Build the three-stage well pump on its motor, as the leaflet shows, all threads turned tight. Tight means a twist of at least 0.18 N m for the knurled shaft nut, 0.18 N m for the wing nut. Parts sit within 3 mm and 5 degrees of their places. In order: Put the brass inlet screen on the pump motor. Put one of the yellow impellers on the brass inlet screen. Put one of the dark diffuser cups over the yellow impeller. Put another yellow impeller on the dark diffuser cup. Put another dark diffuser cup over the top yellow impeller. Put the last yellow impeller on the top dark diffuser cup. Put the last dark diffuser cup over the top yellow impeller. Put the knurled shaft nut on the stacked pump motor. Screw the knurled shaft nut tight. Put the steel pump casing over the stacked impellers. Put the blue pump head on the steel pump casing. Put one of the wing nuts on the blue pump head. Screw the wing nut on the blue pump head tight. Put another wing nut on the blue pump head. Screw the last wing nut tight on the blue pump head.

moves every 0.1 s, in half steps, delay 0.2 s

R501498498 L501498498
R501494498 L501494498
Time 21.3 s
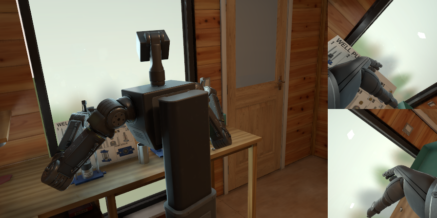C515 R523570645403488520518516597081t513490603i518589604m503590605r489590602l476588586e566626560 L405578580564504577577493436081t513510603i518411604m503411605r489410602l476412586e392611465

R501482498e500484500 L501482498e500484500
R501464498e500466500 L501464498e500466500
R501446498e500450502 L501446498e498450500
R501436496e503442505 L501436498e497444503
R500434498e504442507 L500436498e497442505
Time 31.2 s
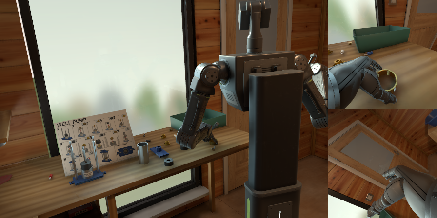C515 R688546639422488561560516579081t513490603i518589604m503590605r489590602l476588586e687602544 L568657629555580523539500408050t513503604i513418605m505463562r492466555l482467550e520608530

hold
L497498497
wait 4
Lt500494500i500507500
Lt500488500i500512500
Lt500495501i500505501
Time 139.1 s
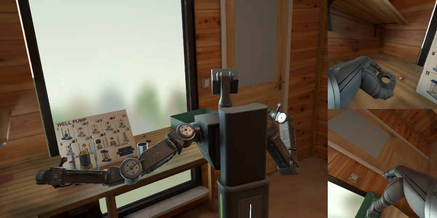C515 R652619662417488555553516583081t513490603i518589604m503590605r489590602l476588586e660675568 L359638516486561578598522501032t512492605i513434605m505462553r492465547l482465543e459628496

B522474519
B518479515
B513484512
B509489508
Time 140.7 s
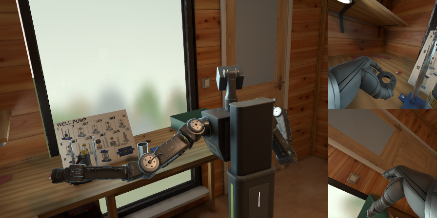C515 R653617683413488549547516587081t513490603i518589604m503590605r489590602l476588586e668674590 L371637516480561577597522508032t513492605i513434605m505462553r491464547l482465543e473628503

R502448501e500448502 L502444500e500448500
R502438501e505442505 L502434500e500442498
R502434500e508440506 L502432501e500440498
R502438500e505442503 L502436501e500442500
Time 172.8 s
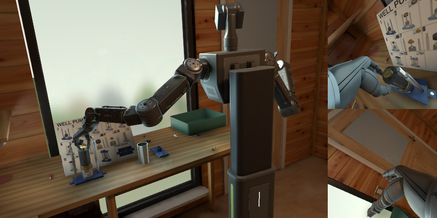C515 R653543683413488549547515587081t513490603i518589604m503590605r489590602l476588586e668600590 L391616542500600500598500479021t512483604i512436606m505464562r492466555l483467550e480567503

Li501502500
hold
Li500503500
L504498501i500503500
Li500504500
hold
Li501505499
hold
Li501506499
L504498507
L506498517
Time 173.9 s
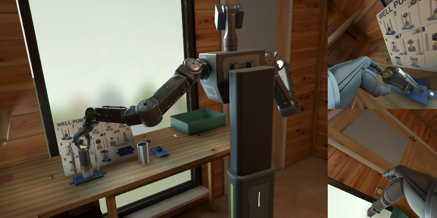C515 R653543683413488549547515587081t513490603i518589604m503590605r489590602l476588586e668600590 L391616543500600500598500479021t512483604i512436605m505464562r492466555l483467550e480567503

L510498526i501506499
L517498531i502507499
L526496531i503509499
L532496523i503512499
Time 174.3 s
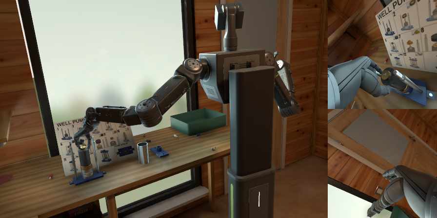C515 R652543683413488549547515587081t513490603i518589604m503590605r489590602l476588586e668600590 L392616545500600500598500479023t512483604i511432605m505464562r492466555l483467550e480567503

L537496508i502515499
L535498492i501515499
L526498481i500512499
Li499502500
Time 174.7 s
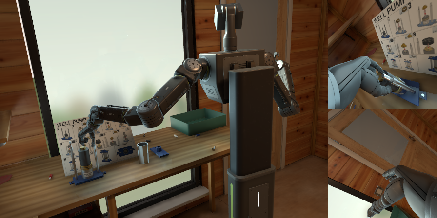C515 R653544684414488549547516587081t513490603i518589604m503590605r489590602l476588586e668600590 L397616548500600500598500479017t512483604i514443605m505464562r492466555l483467550e483568502

Li499494501
L502500500i499492501
hold
Li499496500
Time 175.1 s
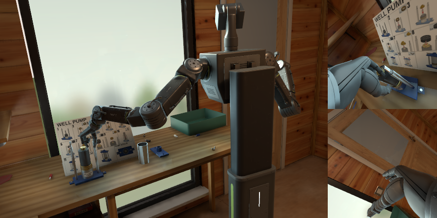C515 R653543683413488549547515587081t513490603i518589604m503590605r489590602l476588586e668600590 L398616546500600500598500479017t512483604i513443605m505464562r492466555l483467550e484569500

L502498500i499496500
L500498490i499495500
L497500478
L491500471i499495500
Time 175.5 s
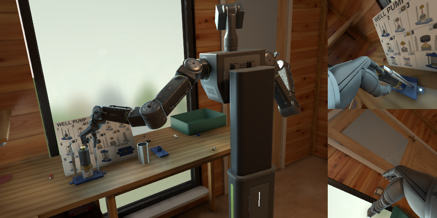C515 R653543683414488549547516587081t513490603i518589604m503590605r489590602l476588586e668600590 L399616546500600500598500479018t512483604i513440605m505464562r492466555l483467550e484569500

L483500469e497490497
L474500477i499493501e486486503
L466500487
L467500499i499490501
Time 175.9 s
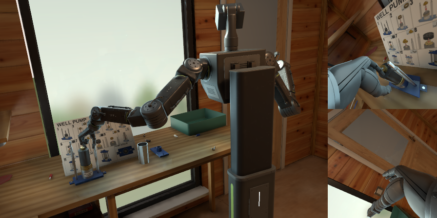C515 R653543683414488549547516587081t513490603i518589604m503590605r489590602l476588586e668600590 L397616542500600500598500479017t512483604i513443604m505464562r492466555l483467550e484568500

L470498511i499490501
L479500515i499489501
Li500491501
hold
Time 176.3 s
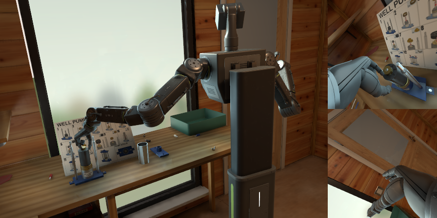C515 R653543683413488549547515587081t513490603i518589604m503590605r489590602l476588586e668600590 L392616542500600500598500479022t512483604i512434605m505464562r492466555l483467550e481566502

Li501504500
Li500506499
Li500506499
Li500505499
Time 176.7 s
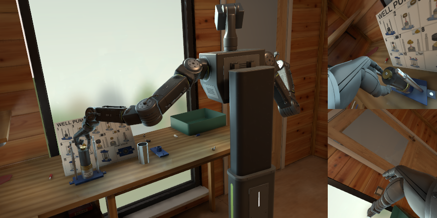C515 R653543683414488549547516587081t513490603i518589604m503590605r489590602l476588586e668600590 L392616543500600500598500479022t512483604i512433606m505464562r492466555l483467550e480566503

L502498501i501505500
L505498511i501505500
L507498521i501505500
L513498530i501506500
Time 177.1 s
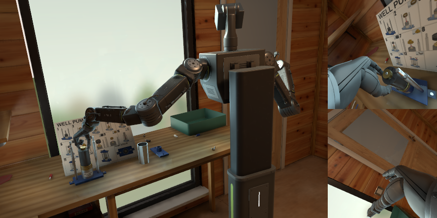C515 R653543683413488549547515587081t513490603i518589604m503590605r489590602l476588586e668600590 L391616543500600500598500479021t512483604i512435605m505464562r492466555l483467550e480566503

L520498532i502508500
L529496526
L535496519i503513499
L537498502i502515498
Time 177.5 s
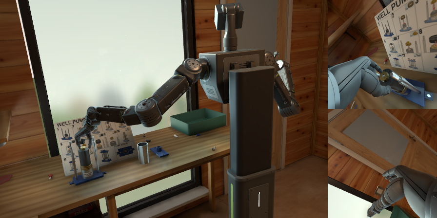C515 R652543683413488549547515587081t513490603i518589604m503590605r489590602l476588586e668600590 L393616547500600500598500479024t512483604i512430606m505464562r492466555l483467550e480567503

L534498488i501516498
L523498482i500512497
L511498487i500501500
Li499494501
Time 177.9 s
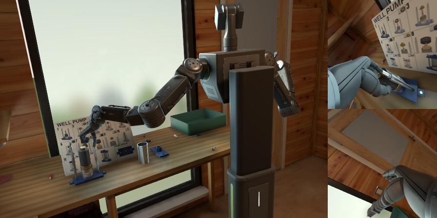C515 R653544684414488549547516587081t513490603i518589604m503590605r489590602l476588586e668600590 L398616548500600500598500479017t512483604i514444604m505464562r492466555l483467550e483568501

Li499492501
Li499494501
hold
Li499496501
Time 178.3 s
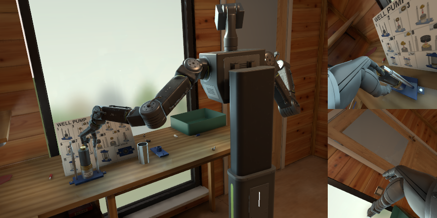C515 R653543683413488549547516587081t513490603i518589604m503590605r489590602l476588586e668600590 L398616546500600500598500479018t512483604i513441605m505464562r492466555l483467550e484568500

L500498498
L499500488i499496500
L497500478
L491500471i499495500
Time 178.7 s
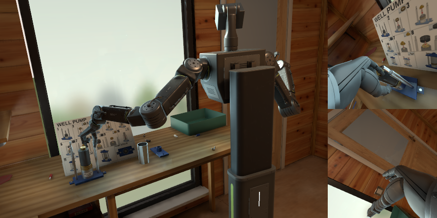C515 R653543683414488549547516587081t513490603i518589604m503590605r489590602l476588586e668600590 L399616546500600500598500479018t512483604i513440605m505464562r492466555l483467550e484568500

L483500469i499494500
L474500475i499493501
L468500485i499491501
L467500499
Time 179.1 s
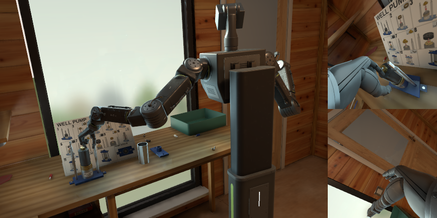C515 R653543683414488549547516587081t513490603i518589604m503590605r489590602l476588586e668600590 L397616542500600500598500479017t512483604i513443604m505464562r492466555l483467550e484568500

L470500513i499490501
hold
Li499488501
L492500510i500487501
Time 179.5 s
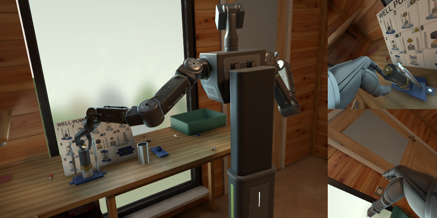C515 R653543683413488549547515587081t513490603i518589604m503590605r489590602l476588586e668600590 L393616541500600500598500479017t512483604i512443605m505464562r492466555l483467550e481567502

Li500485501
Li500484501
Li500483501
Li500482501
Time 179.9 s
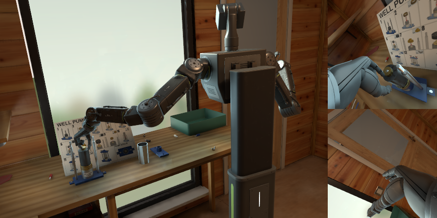C515 R653543683413488549547515587081t513490603i518589604m503590605r489590602l476588586e668600590 L393616541500600500598500479017t512483604i512443605m505464562r492466555l483467550e481567502

L499500504i501481501
L506500492i501481501
L510496489i501481500
L506486492i501483500
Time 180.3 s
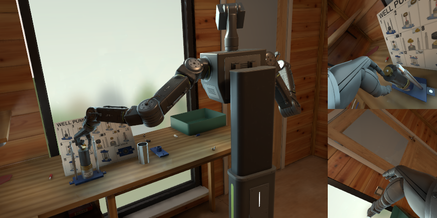C515 R654543683414488549547515587081t513490603i518589604m503590605r489590602l476588586e668600590 L393616541500600500598500479019t512483604i513439605m505464562r492466555l483467550e482567502

L500480502i500503500e502506501
L489480515i499512500e490508517
L482484527i499513500
L477492532
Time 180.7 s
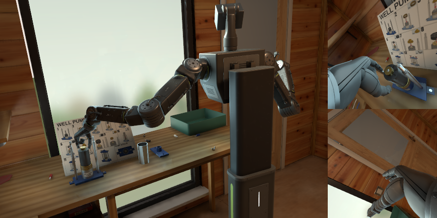C515 R653543683414488549547516587081t513490603i518589604m503590605r489590602l476588586e668600590 L393614541500600500598500479024t512483604i513429606m505464562r492466555l483467550e482568502

L480498527i500504500
L488500517
hold
hold
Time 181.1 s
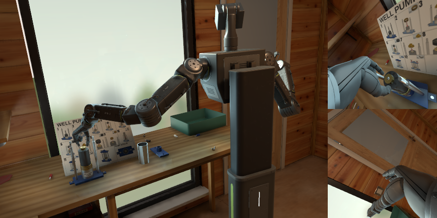C515 R653543683413488549547516587081t513490603i518589604m503590605r489590602l476588586e668599590 L390613545500600500598500479020t512483604i512437606m505464562r492466555l483467550e479568505

hold
hold
hold
Lt500503501i501496501m500500504
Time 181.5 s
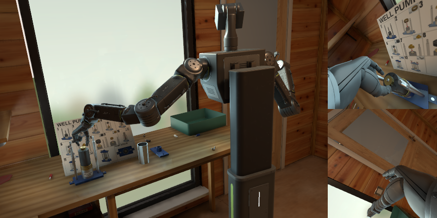C515 R653543683413488549547516587081t513490603i518589604m503590605r489590602l476588586e668599590 L389613546500600500598500479020t512483604i512438606m505464562r492466555l483467550e478567505

Lt500511501i501487501m499498517
Lt500521500i504482500m498480535
Lt500523499i505478498m500453538
Lt500518498i505485498m501454526
Li504491498m502464509
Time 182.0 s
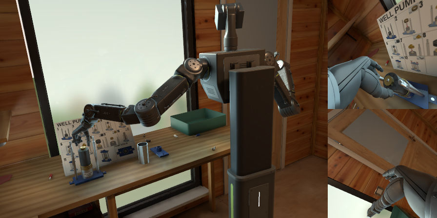C515 R653543683413488549547516587081t513490603i518589604m503590605r489590602l476588586e668599590 L389613546500600500598500479055t512501605i516420606m504448597r492466555l483467550e478567505

Lm501483500
hold
Lt500498501i501503501m500503500
L500504502t500492501i500508501m500511500
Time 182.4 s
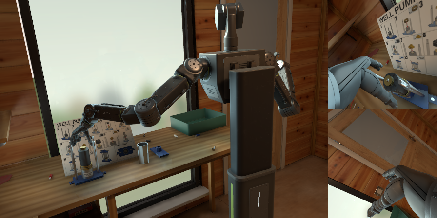C515 R653543683413488549547516587081t513490603i518589604m503590605r489590602l476588586e668599590 L389613546500600500598500479081t512510603i519412605m505412605r492466555l483467550e478567505

L499508502t500489501i500512500m500512500
L499512502t500489501m500511500
L499512502m500512500
L500510502t500496499i500505499m500512500
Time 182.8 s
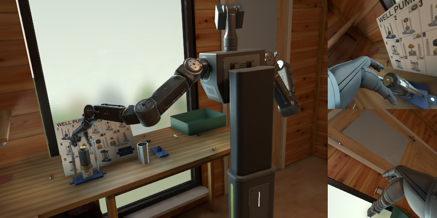C515 R653543683413488549547516587081t513490603i518589604m503590605r489590602l476588586e668599590 L389614546500600500598500479064t512501605i519425606m505423605r492466555l483467550e478568506

Lt500496498i500510500m500511500
Lt500493499i500512500m500505500
L501500498t500489500i500505500m500504500
Lt500499500m500501500
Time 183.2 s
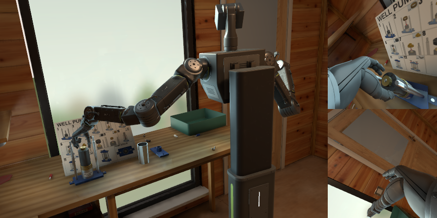C515 R653543683413488549547516587081t513490603i518589604m503590605r489590602l476588586e668599590 L389616546500600500598500479047t512494604i520434605m505436605r492466555l483467550e478568506

L502500500t501489499i500505499m500507498r500500499l500500499
L502500500t500499500i500502500m500501500r499500500l499500500
Lt500495500
L502500500t501489498i500505499m500503499r500500499l500500499
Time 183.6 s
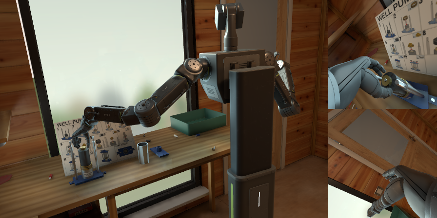C515 R653543683413488549547516587081t513490603i518589604m503590605r489590602l476588586e668599590 L389616546500600500598500479033t513485604i520438605m505440604r492466555l482467550e478568506

Lt500498500i501500500m500498500r500500501l501500500
L502500500t500501500i500499500
L502500500r500500501
hold
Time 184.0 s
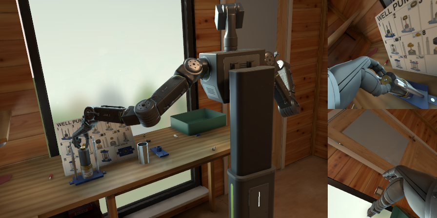C515 R653543683413488549547516587081t513490603i518589604m503590605r489590602l476588586e668599590 L389616546500600500598500479030t513481604i520439605m505439605r492466555l482467550e478568506

L502500500
hold
L500500500
L500500500
L500500500500494500500
L502500500500462500500
L502502500500426500500
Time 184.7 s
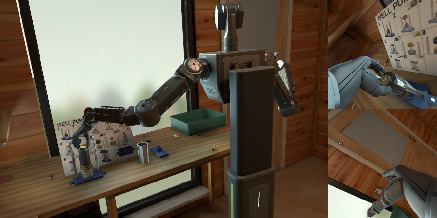C515 R653543683413488549547516587081t513490603i518589604m503590605r489590602l476588586e668599590 L389617546500600500598500479034t513484604i520437605m505437605r492466556l482467550e478568507

L502500500500398500500
L502498500500386500500e466504547
L500496502498382500500e445462546
L502496500498386500500e423402539
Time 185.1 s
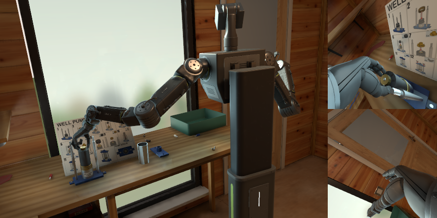C515 R653543683414488549547516587081t513490603i518589604m503590605r489590602l476588586e668599590 L389617546501600500599499510034t513484604i520437605m505437605r492466556l482467550e477571510

L501496496497416503500e431400530
hold
hold
L503496497500494500500t500497500i500502500m500502500
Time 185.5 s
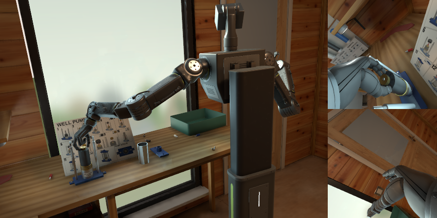C515 R653543684413488549547516587081t513490603i518589604m503590605r489590602l476588586e668600590 L389617546500600500573500568034t513484604i520437605m505437605r492466556l482467550e466558517

Lt500495500i500504500m500505500
hold
L500498500t500496500i500504500m500505500
Lt500496500i500504500m500505500
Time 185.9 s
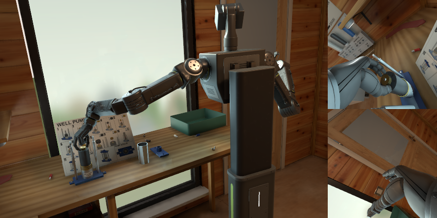C515 R653543683413488549547516587081t513490603i518589604m503590605r489590602l476588586e668600590 L389617546500600500569500572028t513481604i520440605m505440605r492466556l482467550e465557517

Lt500501500i500504500
Li500504500m500505500
Lt500499500i500499500m500501500
Lt502482495i499507498m500507497r500500499l500500499
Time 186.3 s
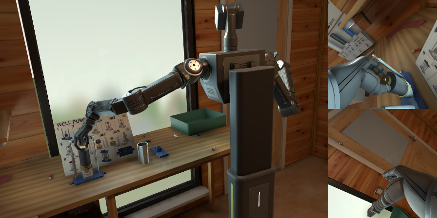C515 R653543683413488549547516587081t513490603i518589604m503590605r489590602l476588586e668600590 L389617546500600500570500572023t512479605i520443605m505444605r492466556l482467550e465557517

Lt504466487i498515495m499514493r500500497l500500498
L502498500500504500500t504465485i498516494m499516492
L502498500500524500500t503469487i498515495m499515493l501500498e506492482
L501498498500546500500t504469486m500516492r500500498l501500498
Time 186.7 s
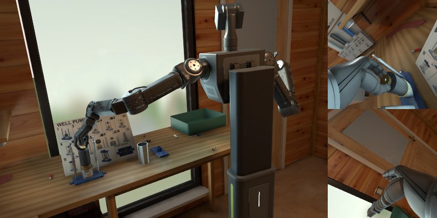C515 R653543683413488549547516587081t513490603i518589604m503590605r489590602l476588586e668600590 L389617546500600500570500572019t513478604i520445605m505446605r492466555l482467549e465557517

L501498498500562500500t504467484i498516494m500517492r500500498
L501498498500570500500t503465482i498518493m500518491r500500498l500500498
L500496498500574502500t501461479i497521491m499519490r500500498l500500498e537518456
L498496500500576502500t500460478i497522491m498520489r500500498e540528462
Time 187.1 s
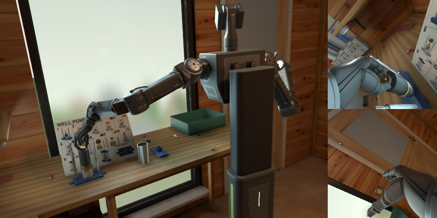C515 R653543683413488549547516587081t513490603i518589604m503590605r489590602l476588586e668600590 L389617546501600500585500553019t517477604i520445605m506447605r492467552l483467547e469558511

L498498500500576502500m498520489r500500498l500500498
L500496498500570502500t499460477m504515491r500499498l500499498e531522474
L499496496502552501500i493519491m504516491
Lt496462478
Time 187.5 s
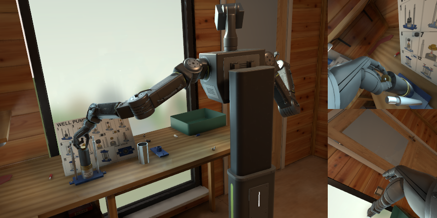C515 R653544684413488549547516587081t513490603i518589604m503590605r489590602l476588586e668600590 L389617546500600499599500514014t519475604i525447605m501450604r492467549l482467544e474561506

hold
Lt493463479i496523490m504517490r500499499l500499500
hold
L498498499500500500500
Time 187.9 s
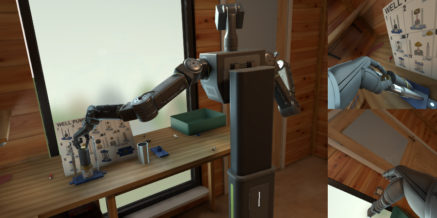C515 R653544684414488549547516587081t513490603i518589604m503590605r489590602l476588586e668600590 L389617546500600500600500497014t521474603i520444605m500451604r492466548l482466543e476562505

Lt489462478i503525489m501515491r499499499
Lm500514492
hold
Lt506495499i500510497m499505498
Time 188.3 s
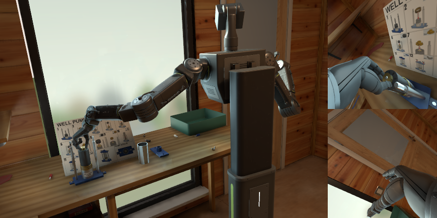C515 R653543683413488549547515587081t513490603i518589604m503590605r489590602l476588586e668600590 L389617544500600499600500496011t509471603i516445605m506451604r492465547l482465543e476562504

Lt507519509i498495502m498500501r501500500
Lt508526511i498492502m498497501
Lt508524509i498493501m499497500
Lt507522507i499495500m499497499
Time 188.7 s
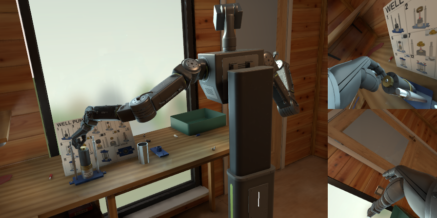C515 R652543683413488549547515587081t513490603i518589604m503590605r489590602l476588586e668600590 L388617545499600500600501496000t504456597i517447605m507451605r492464547l482465543e476562505

Lt507521507i499495501m499497500
Lt507527505i499490500m499489500r500501503l500500501
Lt509528504i501493500l501502503
Lt510531504m500493501r500502504l500502504
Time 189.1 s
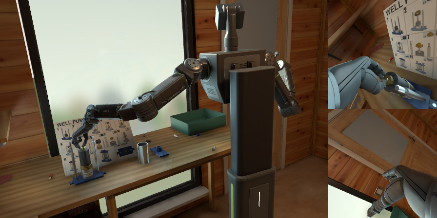C515 R653543683414488549547516587081t513490603i518589604m503590605r489590602l476588586e668600590 L389616546499600500600501496010t508466600i516441605m505446604r492464547l482465543e475562505

Lt509529503i503501500r499501505l500501502
L507510503t509529503i503502500l500500502
L508510506t508531502
L510512506500478498500t508532502r500500502
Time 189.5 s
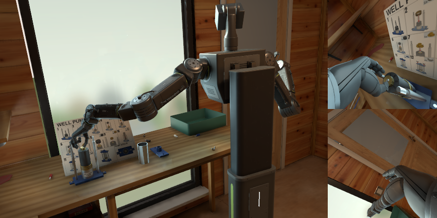C515 R653543683413488549547515587081t513490603i518589604m503590605r489590602l476588586e668600590 L388615545499600500600501496025t512474601i518436605m505438605r492467553l482467547e475561505

L510512506500444498500t509533501l500500501
L511514504500412498500t510534501l500500501
L512514506500392498500t511536500l500500501e465502551
L511514504500384500500t513538499l500500501e446468558
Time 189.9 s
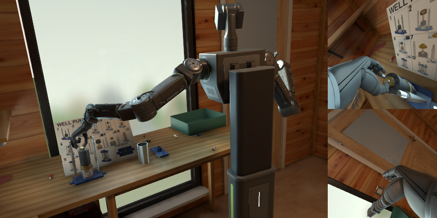C515 R653543683413488549547515587081t513490603i518589604m503590605r489590602l476588586e668600590 L388615545500600500599500511026t510475602i520437605m505438605r492467555l482467548e473562508

L510516500500380500500t514539498m499497500l500500501e430432570
L501500498499400502500t498494500m500499500e433414567
L500494492499434502500t492479502
Lt492475502l501500501
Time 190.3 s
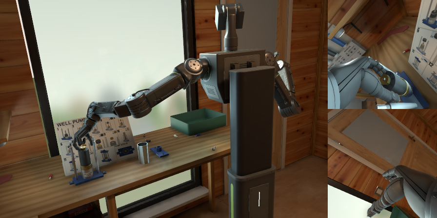C515 R653544684414488549547516587081t513490603i518589604m503590605r489590602l476588586e668600590 L389618547501600501575499567061t522511602i520437605m505438605r492467555l482467549e464555518

L503494495t495484500
Lt498503499i500504500m500505500
Lt499502500
Lt499497500i500504500m500505500
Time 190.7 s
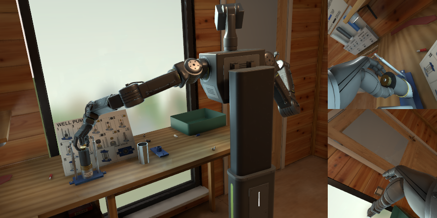C515 R653543683413488549547516587081t513490603i518589604m503590605r489590602l476588586e668600590 L389617546500600500559500581036t514486605i520437605m505437605r492467555l482467550e462551521

Lt500494500i500504500m500505500
Lt500494500i500504500m500505500
Lt500494500i500504500m500505500
Lt500494500i500504500m500501500
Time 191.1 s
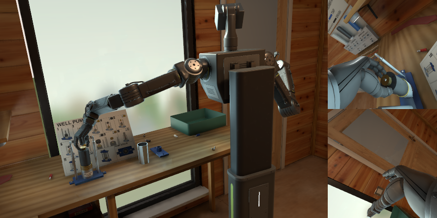C515 R653543683413488549547516587081t513490603i518589604m503590605r489590602l476588586e668600590 L389617546500600500559500581030t513486605i520442605m505444605r492466555l482467550e461551521

Lt500494500i500504500
Lt500494500i500501500
Lt501484496i499507498m499510497r500500499l500500499
Lt503469487i498515494m499518492r500500498l500500498
